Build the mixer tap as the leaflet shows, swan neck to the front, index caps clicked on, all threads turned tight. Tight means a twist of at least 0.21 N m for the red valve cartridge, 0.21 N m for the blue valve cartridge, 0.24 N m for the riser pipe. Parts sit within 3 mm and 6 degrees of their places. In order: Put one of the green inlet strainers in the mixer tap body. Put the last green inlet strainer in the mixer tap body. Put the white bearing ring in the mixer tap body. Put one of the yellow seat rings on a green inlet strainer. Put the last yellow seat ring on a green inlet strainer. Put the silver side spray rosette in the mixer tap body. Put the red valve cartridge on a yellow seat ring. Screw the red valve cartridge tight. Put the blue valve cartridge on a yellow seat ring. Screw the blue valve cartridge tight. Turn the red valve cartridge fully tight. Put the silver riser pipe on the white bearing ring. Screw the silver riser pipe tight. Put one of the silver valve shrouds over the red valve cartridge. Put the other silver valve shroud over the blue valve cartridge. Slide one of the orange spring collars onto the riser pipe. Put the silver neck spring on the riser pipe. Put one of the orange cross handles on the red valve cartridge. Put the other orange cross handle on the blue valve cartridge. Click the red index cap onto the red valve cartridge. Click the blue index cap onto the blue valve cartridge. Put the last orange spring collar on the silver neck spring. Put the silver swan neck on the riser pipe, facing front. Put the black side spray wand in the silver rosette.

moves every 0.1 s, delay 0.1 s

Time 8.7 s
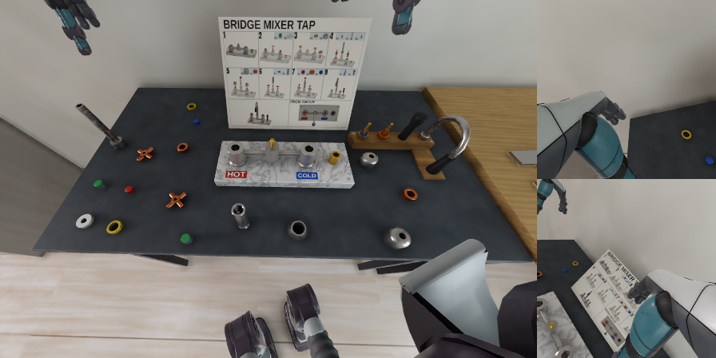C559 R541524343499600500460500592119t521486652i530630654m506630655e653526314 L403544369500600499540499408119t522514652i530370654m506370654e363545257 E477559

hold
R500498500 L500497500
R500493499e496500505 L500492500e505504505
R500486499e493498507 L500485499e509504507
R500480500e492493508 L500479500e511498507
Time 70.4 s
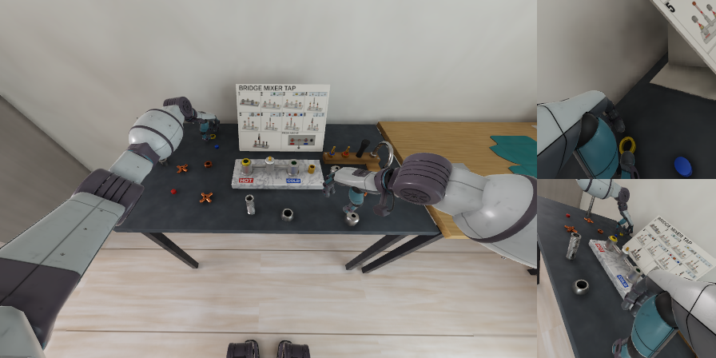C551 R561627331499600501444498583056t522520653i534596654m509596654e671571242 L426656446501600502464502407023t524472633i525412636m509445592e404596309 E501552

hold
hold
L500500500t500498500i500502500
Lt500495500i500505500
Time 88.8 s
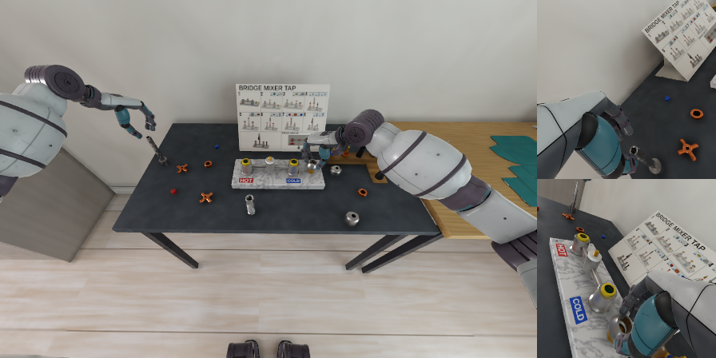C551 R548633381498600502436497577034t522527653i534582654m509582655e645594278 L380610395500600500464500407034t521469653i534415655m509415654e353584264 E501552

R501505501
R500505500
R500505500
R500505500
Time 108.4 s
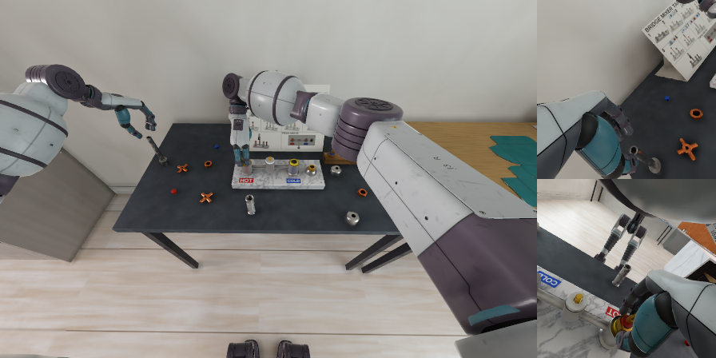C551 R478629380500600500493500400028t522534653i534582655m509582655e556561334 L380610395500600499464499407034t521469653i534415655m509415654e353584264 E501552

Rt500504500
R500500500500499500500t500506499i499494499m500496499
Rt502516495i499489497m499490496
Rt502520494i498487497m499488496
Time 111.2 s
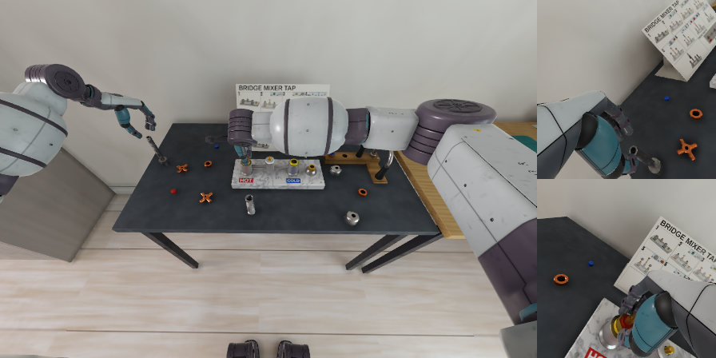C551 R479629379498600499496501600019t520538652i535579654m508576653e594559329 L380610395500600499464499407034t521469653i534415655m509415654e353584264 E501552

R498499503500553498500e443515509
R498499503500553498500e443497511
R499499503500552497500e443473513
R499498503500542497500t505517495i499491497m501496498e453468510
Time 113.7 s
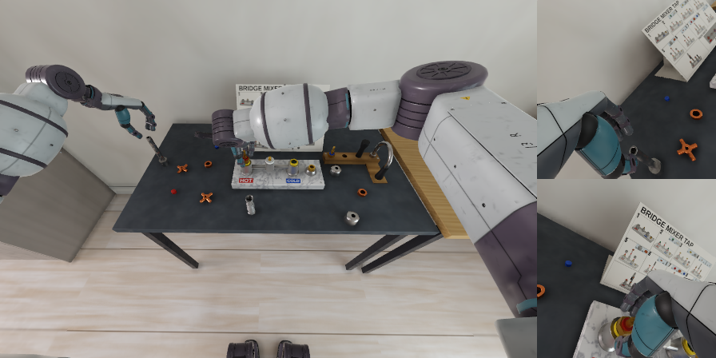C551 R478629380501600500525500597045t521526653i534591655m509591655e581545334 L380610395500600499464499407034t521469653i534415655m509415654e353584264 E501552

R501500499499448502500
R502499500500453502500e536488488
R501500499499458502500e522481492
R501500500499463502500e512475495
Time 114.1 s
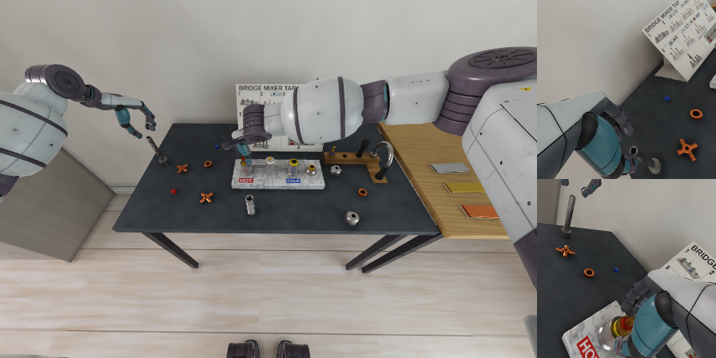C551 R478629379502600501447501585045t521526653i534591655m509591655e597539330 L380610395500600499464499407034t521469653i534415655m509415654e353584264 E501552

R500500501499469502500
R500499501499474502500
R501499501499477501500
R501500501499477501500
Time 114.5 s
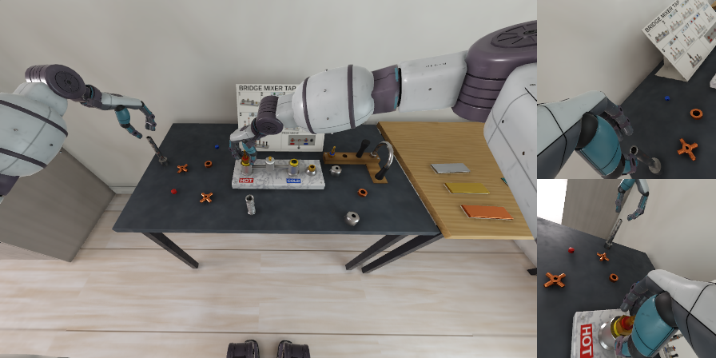C551 R478629379501600501416500554045t521526653i534591655m509591655e600531329 L380610395500600499464499407034t521469653i534415655m509415654e353584264 E501552

R500500501499476501500
R499500501499476501500e507537498
R500500500499476501500e506550497
R501501500499476501500e501553497
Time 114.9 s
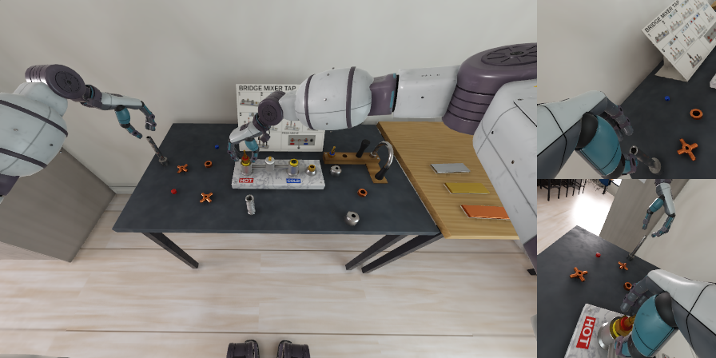C551 R478628380500600501403500522045t521526653i534591655m509591655e601537329 L380610395500600499464499407034t521469653i534415655m509415654e353584264 E501552

R500500500499472500500e491556497
R500501500499465499500e478553500
R500502500499459500500
R499502500499454500500
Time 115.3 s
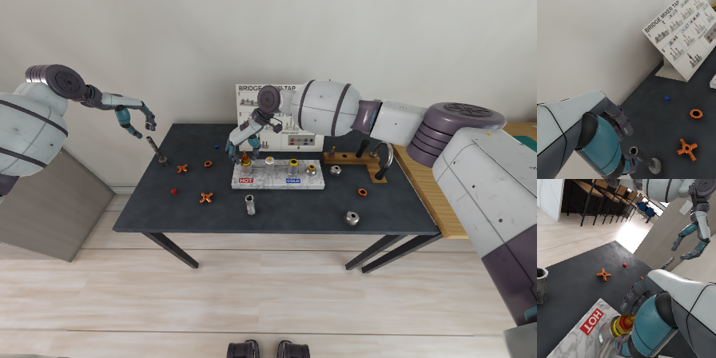C551 R478628380500600501403500477045t521526653i534591655m509591655e598560328 L380610395500600499464499407034t521469653i534415655m509415654e353584264 E501552

R499500501499450499500e444501515
R498499500499448498500
R498498500500448498500t500502500i500498500m500498500e435489513
R498499500500448498500t500503500i500499500m500499500
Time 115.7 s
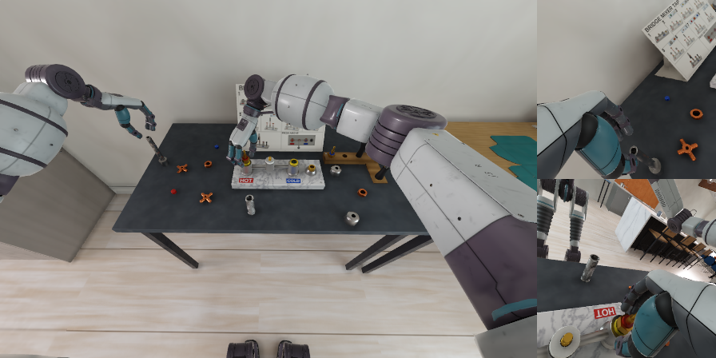C551 R478629379498600500443499418045t521526653i534591655m509591655e577564332 L380610395500600499464499407034t521469653i534415655m509415654e353584264 E501552

R500499501500453498500t501509499i500496499m500496499e444486507
R500500500500472497500t500499500i499500500m500499500
R500499501500490497500t500506499i499496500m500496499
Rt500498501i500500501m500499501
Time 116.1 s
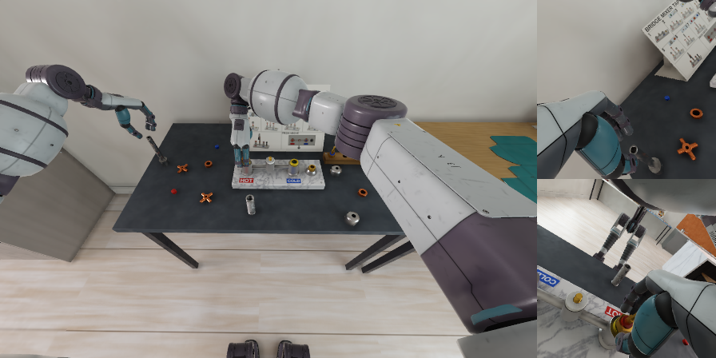C551 R478629380498600500492500400036t522531653i534588654m509588654e558560334 L380610395500600499464499407034t521469653i534415655m509415654e353584264 E501552

Rt500502500i501496500m500496500
Rt500502501i501496500m500496501
Rt500504500i500495500m500495500
Ri500495500m500495500
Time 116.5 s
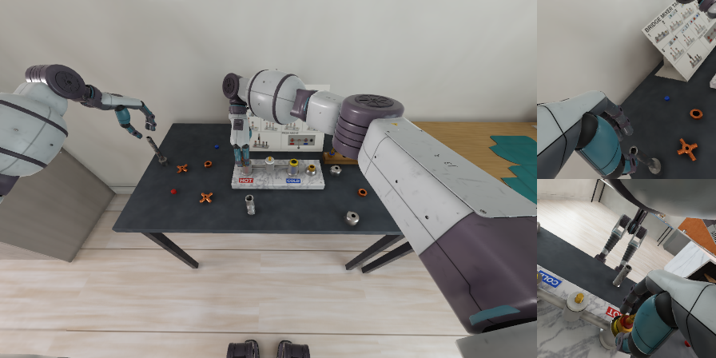C551 R478629380500600499494499400031t522532653i534584655m509584655e556560334 L380610395500600499464499407034t521469653i534415655m509415654e353584264 E501552

Rt500504500i500495500m500494500
Ri500495500m500495500
Rt499500500i500499500m500499500
Rt501512497i499494498m499494497
Rt502523493i498489496m499489495
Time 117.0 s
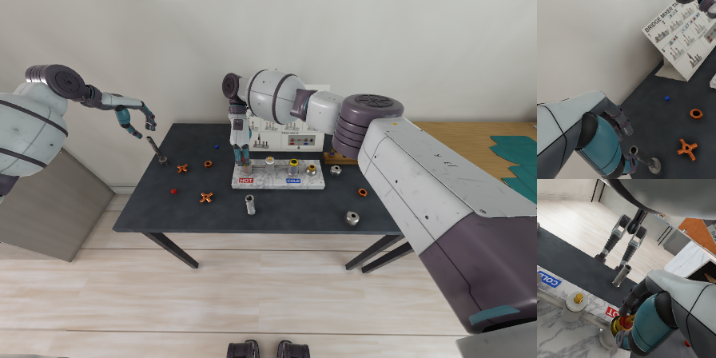C551 R478628380500600500493500400025t521534653i534580655m509579655e556560334 L380610395500600499464499407034t521469653i534415655m509415654e353584264 E501552

Rt503530489i498485495m499486493
R501500500501513500500
R501500500501534500500t504529490i498484495m499486494
R501500499500547500500e553509494
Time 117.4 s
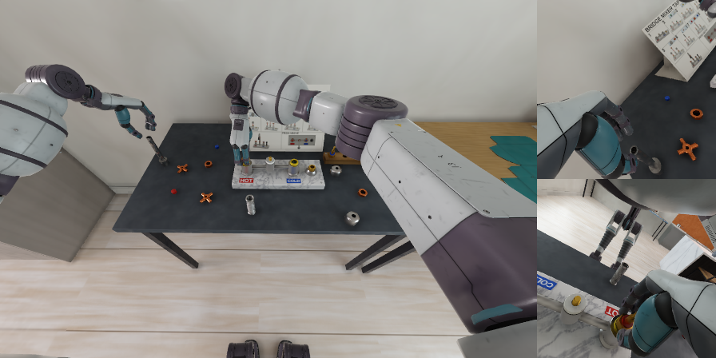C551 R479629380500600501480501402020t521538652i534579654m509577653e558560334 L380610395500600499464499407034t521469653i534415655m509415654e353584264 E501552

R501500499500552501500
R501500499500552501500i497484495e563506488
R500500499501552501500
R500500499501549502500e555497486
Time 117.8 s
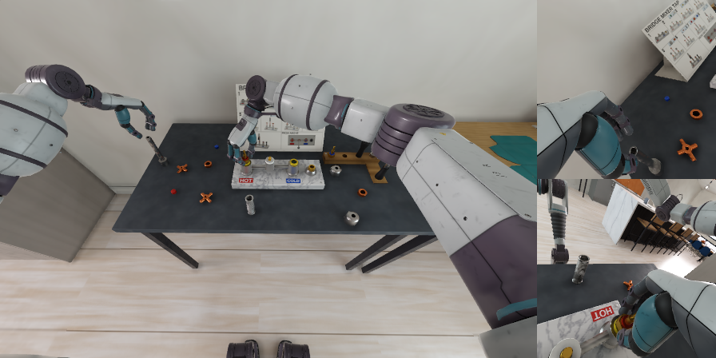C551 R478628380502600500425501434020t521537653i535579654m508576653e580563332 L380610395500600499464499407034t521469653i534415655m509415654e353584264 E501552

R500500499501545502500m500489496e547485488
R500500500501541502500
R499500500501535502500e527479493
R499500500501531502500
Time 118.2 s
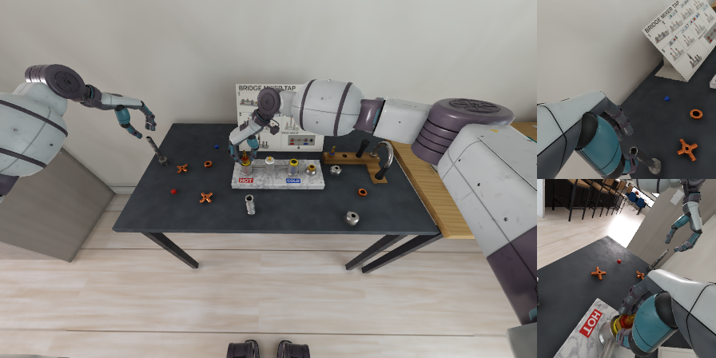C551 R478628380501600500400501502020t521537653i534579654m508576653e599558328 L380610395500600499464499407034t521469653i534415655m509415654e353584264 E501552

R499500500501529501500e512477498
R499500500501528501500e505472501
R499500500501527500500
R499500500500527500500
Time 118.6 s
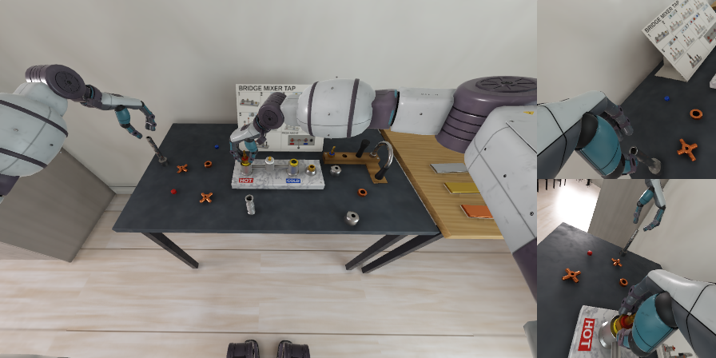C551 R479629380500600500409500542020t522537653i534579654m508576654e604548327 L380610395500600499464499407034t521469653i534415655m509415654e353584264 E501552

R499500501500528500500
R498500501501531500500e495506502
R498500501501535499500
R498500501501538499500
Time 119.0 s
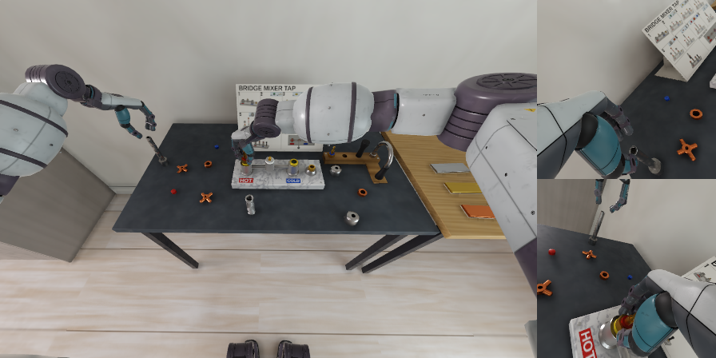C551 R479628379500600499436500577020t521537653i534578654m508575654e604546327 L380610395500600499464499407034t521469653i534415655m509415654e353584264 E501552

R498500501501544499500e473513509
R498500502501549499500
R498499502501551499500e455513513
R498499502501552498500
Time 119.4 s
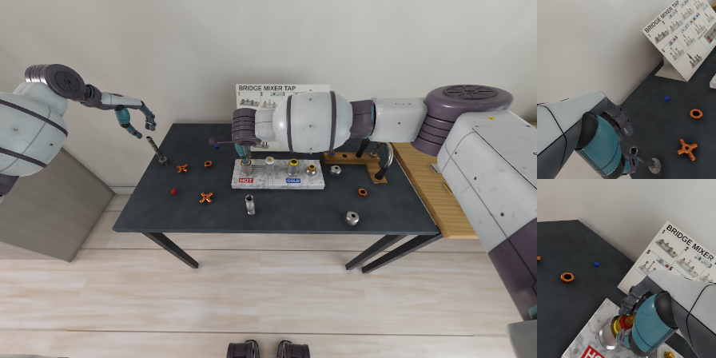C551 R479629379498600499496501600020t521536653i534578654m508575654e595553330 L380610395500600499464499407034t521469653i534415655m509415654e353584265 E501552

R498499502501552497500e445515511
R498499503500552498500e444514508
R498499502500552498500e444495509
R499499502500550498500t505525492i498488496m500492497e445474510
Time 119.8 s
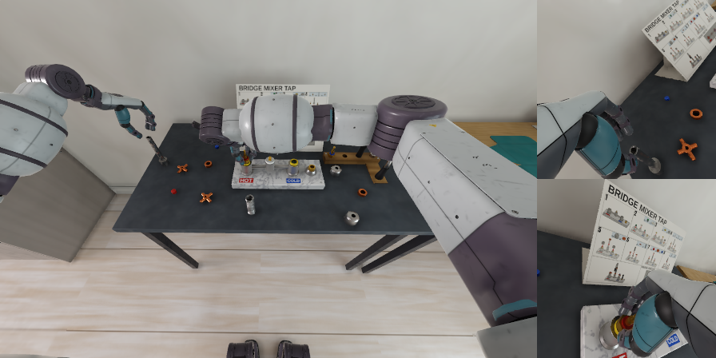C551 R478629379498600499566502575020t519536653i534577654m508576654e575560333 L380610395500600499464499407034t521469653i534415655m509415654e353584265 E501552

R499499502500533497500t502510498i499495499m500497499e462475507
R500498502500514498500t501500500i500501500m500499500
Rt501499500m500499500
R500499502t502499500i500501500m500500499
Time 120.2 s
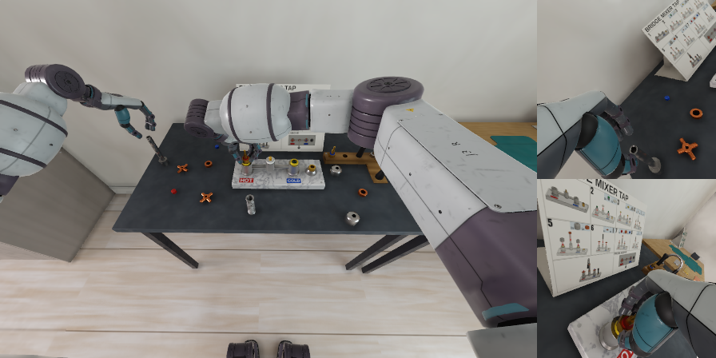C551 R479628379499600501590500544023t518535653i534578655m508577654e562552336 L380610395500600499464499407034t521469653i534415655m509415654e353584264 E501552

Ri500501500m500501500
Rt502499500i500503500m500503500
Rt503496500i500507500m500508500
Rt503494500i500508500m501511500
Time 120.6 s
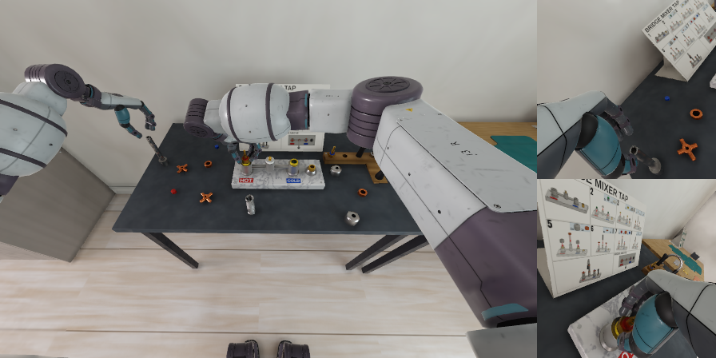C551 R478628380500600501590500544028t519532653i534580654m508579654e561552336 L380610395500600499464499407034t521469653i534415655m509415654e353584264 E501552

Rt503495500
Rt501498500m501504500
Rt500501500
R500500500500498500500t499500500i499502500
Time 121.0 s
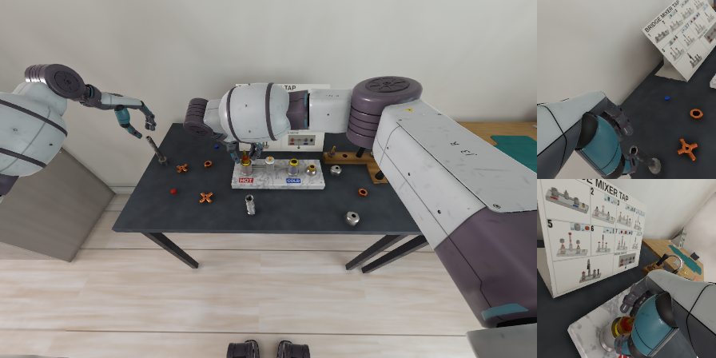C551 R478628380500600500590500544041t522527653i534587654m509589654e561552335 L380610395500600499464499407034t521469653i534415655m509415654e353584264 E501552

R500500500500481500500t500498500i499503500m500502500
R500500500499461500500e529480500
R502500500499450500500
R502499500500448501500e547477495
